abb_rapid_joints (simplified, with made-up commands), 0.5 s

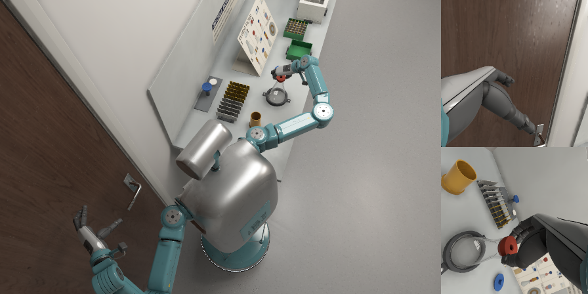R joints 94 121 -78 86 127 -66 -85, 300 -672 990, 26 -27 -93, 79 61 4, 40, tips 14 16 125, 24 71 126, 4 70 125. L joints 108 129 -22 112 137 -80 50, 206 404 1328, 57 -60 -56, -82 -45 -34, 96, tips 15 12 123, 21 -106 124, 4 -106 125. Torso joints 224. Base. Camera -261 260 2262, 35 -29 -89, -70 -71 -5
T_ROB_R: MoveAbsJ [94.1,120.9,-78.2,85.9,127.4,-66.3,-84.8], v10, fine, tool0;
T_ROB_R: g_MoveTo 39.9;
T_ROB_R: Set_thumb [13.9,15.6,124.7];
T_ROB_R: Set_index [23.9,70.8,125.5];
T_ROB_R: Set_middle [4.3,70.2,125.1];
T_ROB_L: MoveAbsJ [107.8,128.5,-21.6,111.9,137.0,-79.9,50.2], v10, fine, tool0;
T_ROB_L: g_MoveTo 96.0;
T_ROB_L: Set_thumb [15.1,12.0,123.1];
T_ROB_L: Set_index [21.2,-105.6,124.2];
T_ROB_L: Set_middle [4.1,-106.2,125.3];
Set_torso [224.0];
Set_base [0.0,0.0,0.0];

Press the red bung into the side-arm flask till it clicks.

T_ROB_R: MoveAbsJ [94.2,121.0,-78.8,86.2,127.4,-65.8,-85.0], v10, fine, tool0;
T_ROB_R: g_MoveTo 26.9;
T_ROB_R: Set_thumb [14.1,22.6,123.6];
T_ROB_R: Set_index [23.6,67.8,125.0];
T_ROB_R: Set_middle [4.4,66.9,124.2];
T_ROB_L: MoveAbsJ [107.9,128.5,-21.7,111.9,137.0,-79.9,50.2], v10, fine, tool0;
Set_base [-0.1,0.0,0.0];
